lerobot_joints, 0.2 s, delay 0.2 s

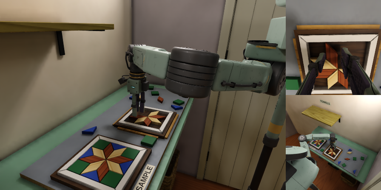R joints -63 99 89 117 81 87 -53, 661 32 816, 0 0 -100, -1 -100 0, 37. Torso joints 598. Base. Camera 371 670 1164, 36 -86 -37, -92 -39 2
{"j1.pos": -63.1, "j2.pos": 99.4, "j3.pos": 88.8, "j4.pos": 116.6, "j5.pos": 81.0, "j6.pos": 86.7, "j7.pos": -52.8, "grip.pos": 31, "t1.pos": 597.8, "forward.pos": 0.0, "left.pos": 0.0, "turn_left.pos": 0.0}

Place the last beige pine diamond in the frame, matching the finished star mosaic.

{"j1.pos": -54.0, "j2.pos": 100.2, "j3.pos": 87.3, "j4.pos": 112.7, "j5.pos": 79.6, "j6.pos": 88.8, "j7.pos": -39.9, "grip.pos": 34, "t1.pos": 597.7, "forward.pos": 0.0, "left.pos": 0.0, "turn_left.pos": 0.0}
